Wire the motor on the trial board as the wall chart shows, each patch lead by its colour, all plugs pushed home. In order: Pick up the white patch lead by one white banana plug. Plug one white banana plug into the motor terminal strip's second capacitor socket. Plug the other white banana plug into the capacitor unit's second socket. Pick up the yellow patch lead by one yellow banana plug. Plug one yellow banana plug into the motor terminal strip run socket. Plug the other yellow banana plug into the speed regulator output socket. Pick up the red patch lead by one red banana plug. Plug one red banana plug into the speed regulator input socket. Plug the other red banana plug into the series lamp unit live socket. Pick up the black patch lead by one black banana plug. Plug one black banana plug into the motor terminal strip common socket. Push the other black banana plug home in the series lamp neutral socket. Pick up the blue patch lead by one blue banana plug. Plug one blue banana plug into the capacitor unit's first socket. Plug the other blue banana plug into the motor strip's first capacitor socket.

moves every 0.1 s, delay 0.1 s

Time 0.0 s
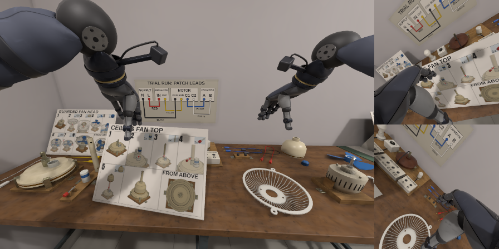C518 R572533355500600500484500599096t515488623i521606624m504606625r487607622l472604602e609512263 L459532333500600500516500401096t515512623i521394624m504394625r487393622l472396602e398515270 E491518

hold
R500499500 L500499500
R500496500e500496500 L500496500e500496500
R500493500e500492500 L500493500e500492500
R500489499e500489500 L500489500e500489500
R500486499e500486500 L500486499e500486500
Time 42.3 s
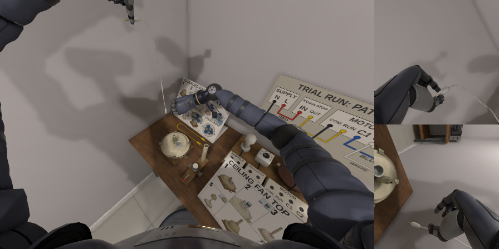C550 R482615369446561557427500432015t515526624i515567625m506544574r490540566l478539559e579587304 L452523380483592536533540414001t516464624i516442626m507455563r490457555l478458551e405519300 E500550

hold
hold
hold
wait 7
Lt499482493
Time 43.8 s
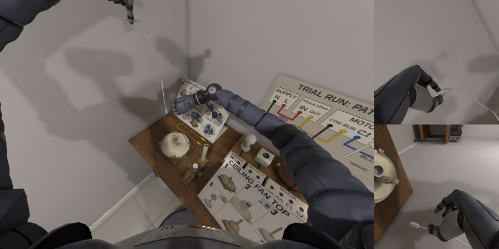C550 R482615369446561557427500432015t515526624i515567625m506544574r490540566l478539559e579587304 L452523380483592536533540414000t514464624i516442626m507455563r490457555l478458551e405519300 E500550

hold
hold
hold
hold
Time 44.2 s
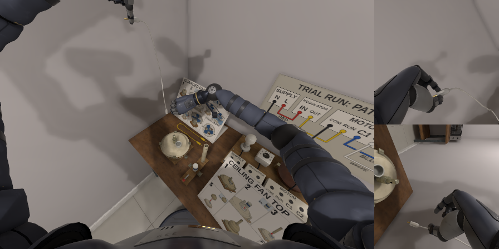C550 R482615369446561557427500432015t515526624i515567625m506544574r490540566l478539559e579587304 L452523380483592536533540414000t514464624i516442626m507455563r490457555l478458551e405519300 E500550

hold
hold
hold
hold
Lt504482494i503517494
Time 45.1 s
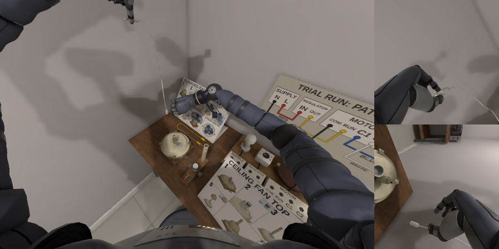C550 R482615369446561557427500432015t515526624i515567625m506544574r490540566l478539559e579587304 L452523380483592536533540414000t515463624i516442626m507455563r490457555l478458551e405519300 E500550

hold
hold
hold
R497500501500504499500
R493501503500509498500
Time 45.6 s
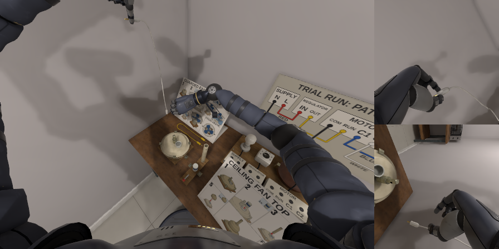C550 R482616369446562558427500432015t515526624i515567625m506544574r490540566l478539559e579587304 L452523380483592536533540414000t515463624i516442627m507455563r490457555l478458551e405519300 E500550

R487502505499513496500
R483503505499516495500e493484509
R481504505499518496500
R481506504499518497500
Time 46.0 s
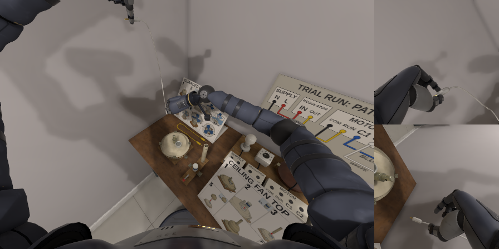C550 R477617372464565566414504449015t515526624i515567625m506544574r490540566l478539559e578584307 L452523380483592536533540414000t515463624i516442627m507455563r490457555l478458551e405519300 E500550

R481508502499517497500
R482508501499517497500
R482510501499518498500
R482513501500519499500
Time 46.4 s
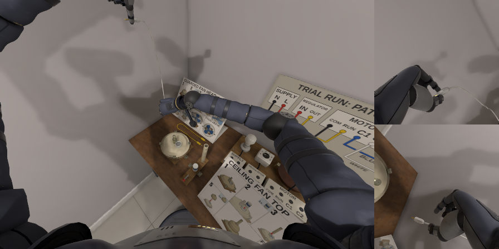C550 R470621373485568572404507473015t515526624i515567625m506544574r490540566l478539559e570579310 L452524380483592536533540414000t515463624i516442627m507455563r490457555l478458551e405519300 E500550

R483518500500521500500
R485521500501522502500
R491521501503520504500
R498519502503516505500
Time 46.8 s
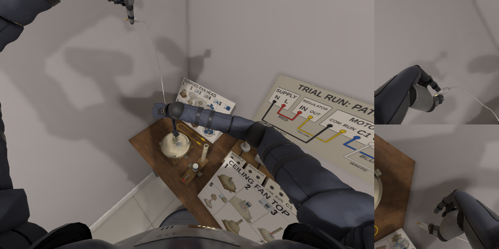C550 R463629374506567574400506503015t515526624i515567625m506544574r490540566l478539559e559588308 L452524380483592536533540414000t515463624i516442627m507455563r490457555l478458551e405519300 E500550

R502515505503512505500
R504511508503509504500
R503506506
hold
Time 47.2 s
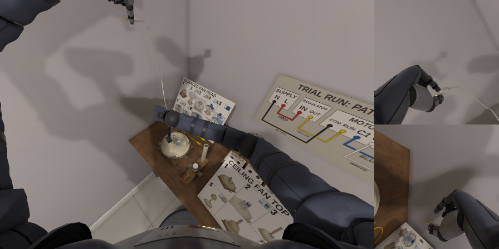C550 R464634376514565575402499520015t515526624i515567625m506544574r490540566l478539559e553598303 L452523380483592536533540414000t515463624i516442627m507455563r490457555l478458551e405519300 E500550

hold
Lt503482493i503519493
hold
hold
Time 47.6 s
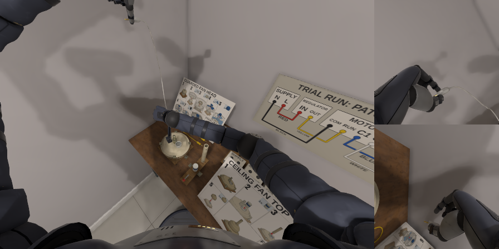C550 R464634377514564575402499520015t515526624i515567625m506544574r490540566l478539559e553599303 L452524380483592536533540414000t515463624i516442626m507455563r490457555l478458551e405519300 E500550

hold
hold
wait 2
R502499506500501501500
R503498512
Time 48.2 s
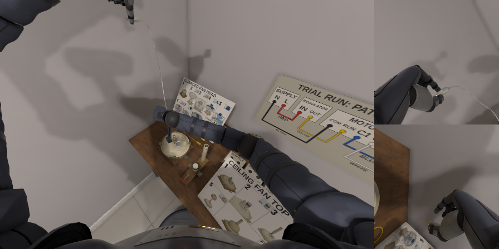C550 R464634377514565575402499520015t515526624i515567625m506544574r490540566l478539559e553599303 L452524380483592536533540414000t516463624i516442627m507455563r490457555l478458551e405519300 E500550

R503498515
R503498515
R503499513
R503499510
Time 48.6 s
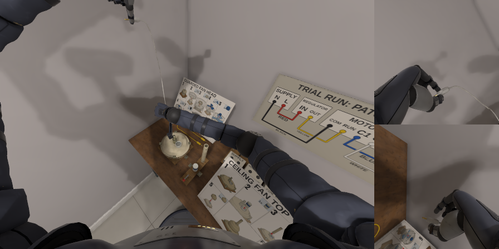C550 R466634383514565575402498520015t515526624i515567625m506544574r490540566l478539559e552596304 L452524380483592536533540414000t516463624i516442627m507455563r490457555l478458551e405519300 E500550

R502500506
hold
hold
Rt500504500i500496500
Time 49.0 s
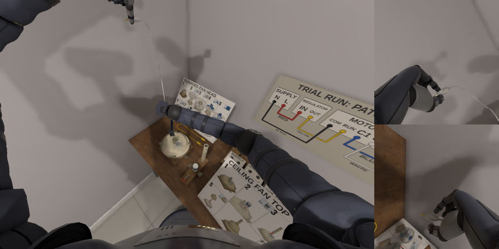C550 R467634386514565575402498520015t515526624i515567625m506544574r490540566l478539559e551595305 L452524380483592536533540414000t516463624i516442627m507455563r490457555l478458551e405519300 E500550

Ri500495500
Rt500504500i500495500
Rt500504500i500494500
Ri500495500
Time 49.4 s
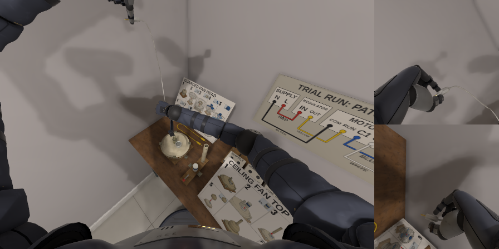C550 R467634386514565575402498520009t515530624i515563626m506544574r490540566l478539559e551595305 L452524380483592536533540414000t516463624i516442627m507455563r490457555l478458551e405519300 E500550

Rt500503500i501494500
Rt500504500i501494500
Rt500502499i501496498
Rt501509497i502490496m500500498r500500498l501500498
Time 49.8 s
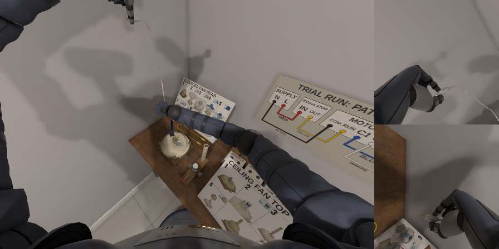C550 R467634386514565575402498520004t515532624i516558626m506544574r490540566l478539559e551595305 L452524380483592536533540414000t516463624i516442627m507455563r490457555l478458551e405519300 E500550

Rt502515494i503485493m500500497r500500497
Rt502517495i503485494m500500497l501501497
Ri502484494m500500497r500500497
Rm500500497r500500497l501500498
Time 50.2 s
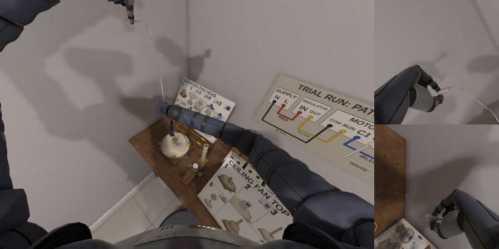C550 R467634386514565575402498520001t515534623i518556625m506544572r490540563l479539557e551595305 L452524380483592536533540414000t516463624i516442627m507455563r490457555l478458551e405519300 E500550

Rm500500497l500500498
Rt502514495i502483493m500500497r500500497l500500498
hold
Rm500500497r500501497l500501498
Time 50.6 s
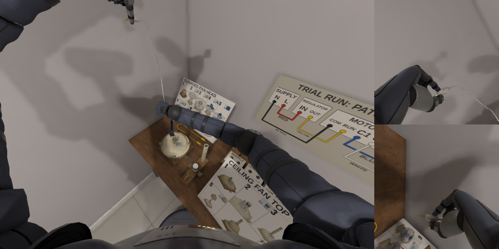C550 R467634386514565575402498520001t515534624i516557626m506544568r490540560l479540554e551595305 L452524380483592536533540414000t516463624i516442627m507455563r490457555l478458551e405519300 E500550

hold
R500499500
R504494498500498501500m500500497r500501498l500501498 L501502498499501499500
R511487497499496501500 L503506497499502496500
